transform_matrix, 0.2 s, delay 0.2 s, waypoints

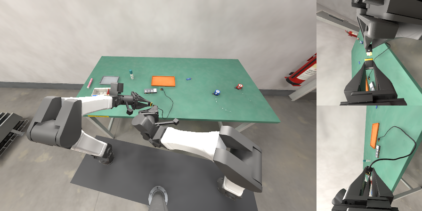R 349 95 990, 90 29 -32, -31 -6 -95, 18. L 373 147 985, 42 -81 -40, -57 10 -81, 21. Camera 24 15 1495, 56 12 -82, 20 -98 0
right matrix: 0.290 -0.312 0.905 0.349 -0.956 -0.059 0.286 0.095 -0.036 -0.948 -0.315 0.990; gripper: 0.018
left matrix: -0.703 -0.572 0.423 0.373 -0.571 0.099 -0.815 0.147 0.424 -0.814 -0.396 0.985; gripper: 0.021

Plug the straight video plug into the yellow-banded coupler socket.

right matrix: 0.290 -0.312 0.905 0.348 -0.956 -0.059 0.286 0.097 -0.036 -0.948 -0.315 0.990; gripper: 0.009
left matrix: -0.702 -0.565 0.434 0.373 -0.577 0.092 -0.812 0.147 0.419 -0.820 -0.390 0.984; gripper: 0.011
